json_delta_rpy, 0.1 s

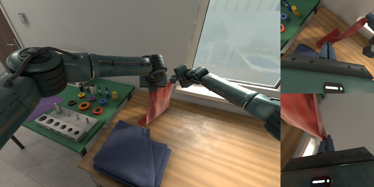R 769 -199 1032, 85 25 -46, 32 46 83, 3. L 626 -52 1041, 61 -1 -79, 0 -100 1, 3. Base. Head 0 34. Camera 118 0 1360, 82 0 -57, 0 -100 0

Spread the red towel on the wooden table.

{"right": {"position": {"x": -9.2, "y": -9.3, "z": -11.7}, "rotation": {"roll": -0.4, "pitch": 1.3, "yaw": 0.2}, "grip": 0.00}, "left": {"position": {"x": -9.1, "y": -9.3, "z": -11.6}, "rotation": {"roll": 0.0, "pitch": 0.1, "yaw": -1.3}, "grip": 0.00}}
